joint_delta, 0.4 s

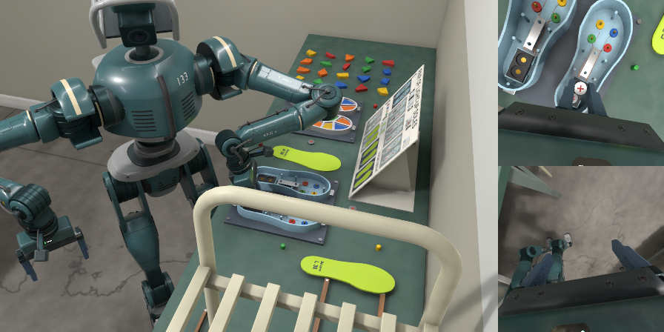R joints 82 93 -85 128 89 -88 36, 307 -383 972, -1 0 -100, -2 -100 0, 110. L joints 80 38 -101 135 62 -104 154, 319 171 908, 22 31 -92, 82 -58 0, 23. Torso joints 415. Base. Camera 1137 -343 1850, -66 39 -65, 53 85 -2

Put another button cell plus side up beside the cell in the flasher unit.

L496497497501497500505495 B500500500
